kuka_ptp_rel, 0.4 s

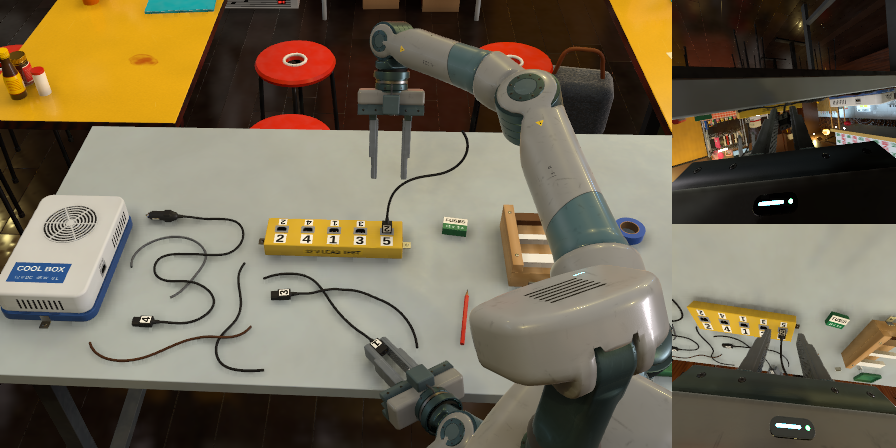R joints 107 49 -122 45 -49 103 48, 629 -528 928, -26 37 -89, -81 -58 0, 48. L joints 23 -7 -85 120 -43 -91 53, 428 -227 822, 89 -36 -28, 38 92 1, 21. Torso joints 594. Camera -11 384 1836, 47 -55 -69, -77 -63 -3

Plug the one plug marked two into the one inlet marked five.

R: PTP_REL {A1 -0.07, A2 0.02, A3 0.00, A4 0.03, A5 0.00, A6 -0.08, A7 -0.02}
L: PTP_REL {A1 0.18, A2 -0.09, A3 -0.41, A4 -0.62, A5 -0.32, A6 -0.35, A7 0.84}
L: GRIP(16.0)
SET_torso({t1 0.8})
